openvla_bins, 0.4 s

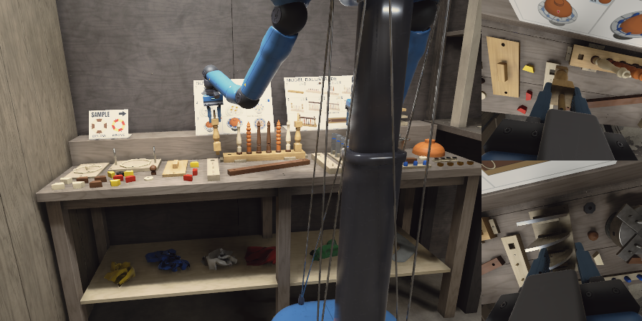R 575 -189 1684, 1 90 44, 99 -6 9, 47. L -127 -201 1632, 6 94 34, 99 -9 8, 35. Base. Camera 478, -3 -96 -27

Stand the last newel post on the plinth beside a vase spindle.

128 128 128 128 128 128 128 156 121 175 115 133 113 69 128 128 128
